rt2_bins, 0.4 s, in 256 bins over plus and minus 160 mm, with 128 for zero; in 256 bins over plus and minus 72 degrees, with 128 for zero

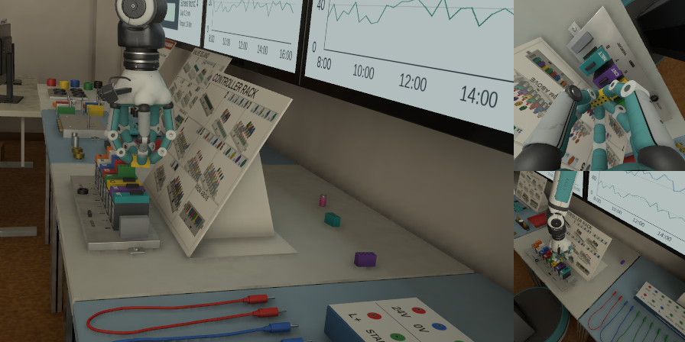R 281 -128 914, 4 1 -100, 3 100 1, 11, tips 0 -15 147, 21 -7 146, 8 11 145, -7 11 145, -20 -7 146. Base. Camera 124 -1185 1160, 32 92 -24, 95 -31 9

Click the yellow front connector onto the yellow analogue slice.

0 117 154 113 129 125 135 255 128 128 128 128 128 128 129 128 129 128 128 128 128 128 128 128 128 128
